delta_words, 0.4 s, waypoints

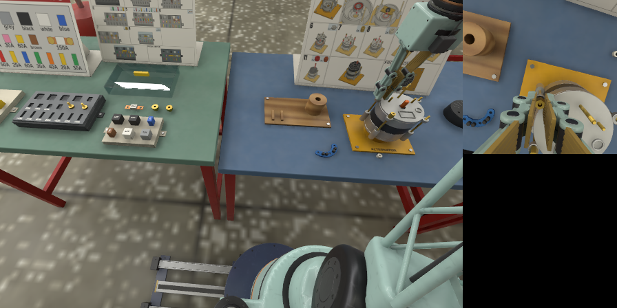R 498 468 531, 0 100 -1, 100 0 3, 12. Base. Camera 1443, 0 85 53, 100 0 0

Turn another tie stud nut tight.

R up 2 away 1 cw 16 open 15 B500500500
